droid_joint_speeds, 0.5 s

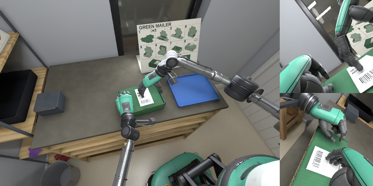R joints 84 7 -63 65 79 -80 -17, 557 79 98, -13 -11 -98, 33 93 -15, 87, tips 15 -4 125, 21 98 125, 3 98 125, -12 98 122, -27 96 107. L joints 26 59 -29 119 0 -29 60, 595 208 95, 68 -18 -71, -69 17 -70, 4, tips 15 -34 124, 15 -62 126, 6 -44 74, -10 -40 66, -21 -39 60. Torso joints 220. Base. Camera 250 312 679, 49 -25 -84, -45 -89 1

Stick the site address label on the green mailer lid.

[0.09, -0.19, 0.03, -0.40, 0.01, 0.01, -0.20, 0.10, 0.000, 0.000, 0.000, 0.000, 0.000, 0.000, 0.002, 0.001, -0.001, 0.000, 0.000, 0.000, 0.000, 0.000, 0.000, 0.00, 0.00, 0.00, 0.00, 0.00, 0.00, 0.00, 0.87, 0.000, 0.004, 0.002, 0.000, 0.000, 0.000, 0.000, 0.000, 0.000, 0.000, 0.000, 0.000, 0.000, 0.000, 0.000, 0.000, 0.000, 0.000, 0.000]
